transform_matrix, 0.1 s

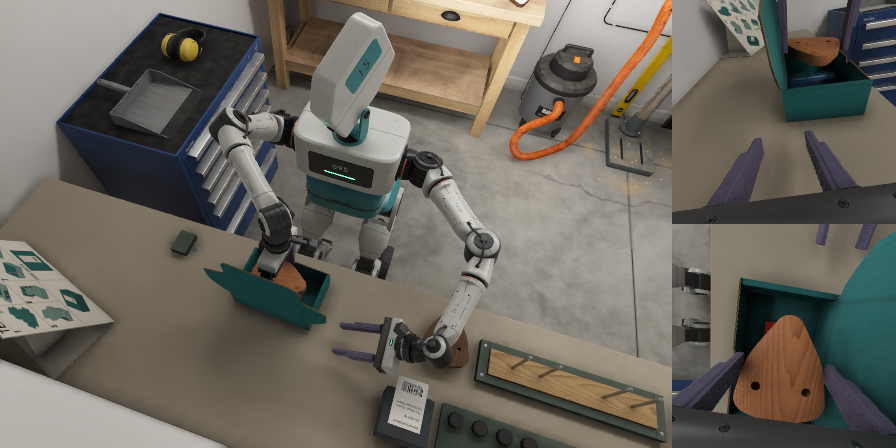R 513 -40 112, 10 0 -100, 99 -3 10, 113. L 593 164 45, 5 -88 -47, -100 -5 -1, 60. Base. Camera 908 228 1151, -50 -15 -85, -33 94 3
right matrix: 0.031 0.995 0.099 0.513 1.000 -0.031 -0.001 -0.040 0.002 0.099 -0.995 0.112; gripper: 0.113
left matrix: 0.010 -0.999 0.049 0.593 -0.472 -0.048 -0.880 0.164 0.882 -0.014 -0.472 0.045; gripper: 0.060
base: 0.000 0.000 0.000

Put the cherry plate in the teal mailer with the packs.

right matrix: 0.031 0.996 0.078 0.513 1.000 -0.031 -0.004 -0.039 -0.002 0.078 -0.997 0.079; gripper: 0.105
left matrix: 0.009 -0.999 0.049 0.593 -0.472 -0.047 -0.880 0.164 0.881 -0.015 -0.472 0.045
